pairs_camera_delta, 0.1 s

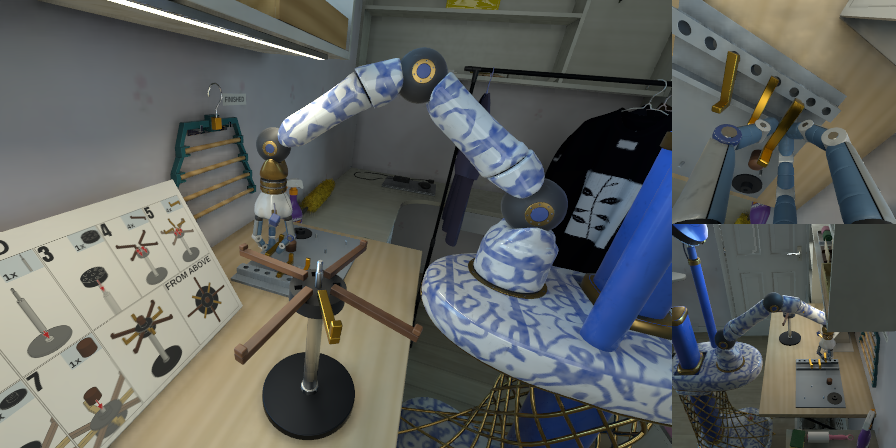R -157 57 771, -9 90 42, -95 -21 24, 7, tips 0 -16 146, 6 7 143, -6 7 143. Base. Camera 1316, 9 -91 -41

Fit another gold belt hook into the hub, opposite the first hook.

position x=+5 y=-11 z=-15 rotation rx=+0.0 ry=-2.0 rz=+2.0 grip=-7 thumb thumb_x=+0 thumb_y=+12 thumb_z=-7 index index_x=-7 index_y=-7 index_z=-6 middle middle_x=+7 middle_y=-7 middle_z=-6 | base forward=+0 left=+0 turn_left=+0.0
